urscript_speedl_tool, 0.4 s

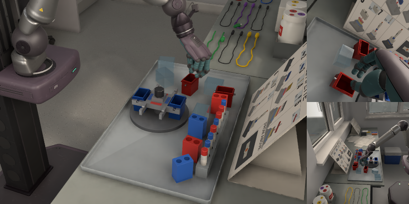R 135 686 1140, -13 99 8, 82 15 -55, 11, tips 15 34 124, 23 60 126, 6 59 125, -10 41 66, -21 39 59. Base. Camera 778, 0 58 82, 100 1 0

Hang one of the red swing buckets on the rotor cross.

speedl(in_tool([0.002, -0.001, 0.009, -0.21, 0.01, -0.02]), a=5)
rq_move(226)
set_thumb([0.000, 0.000, 0.000])
set_index([0.000, 0.000, 0.000])
set_middle([0.000, 0.000, 0.000])
set_ring([0.000, 0.000, 0.000])
set_little([0.000, 0.000, 0.000])
set_base([0.000, 0.000, 0.000])
